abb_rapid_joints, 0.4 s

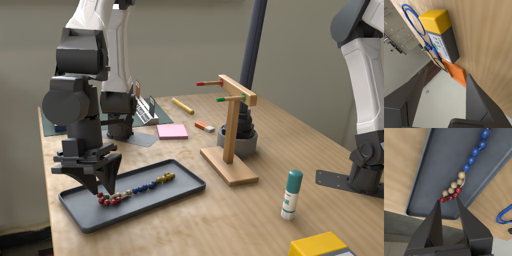R joints 17 6 119 40 82 13, 341 -182 33, 20 20 -96, -9 98 19, 32. L joints -38 -34 143 35 45 -1, 294 331 117, 76 -30 -57, -10 82 -56, 75. Camera 866 146 440, -87 -27 -41, -32 95 6
T_ROB_R: MoveAbsJ [16.5,5.8,118.9,40.4,82.2,13.4], vmax, fine, tool0;
T_ROB_R: g_MoveTo 31.6;
T_ROB_L: MoveAbsJ [-38.0,-33.8,142.9,35.0,45.2,-1.0], vmax, fine, tool0;
T_ROB_L: g_MoveTo 75.0;

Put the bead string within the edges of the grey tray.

T_ROB_R: MoveAbsJ [16.4,1.1,109.8,54.1,82.2,13.3], vmax, fine, tool0;
T_ROB_R: g_MoveTo 42.6;
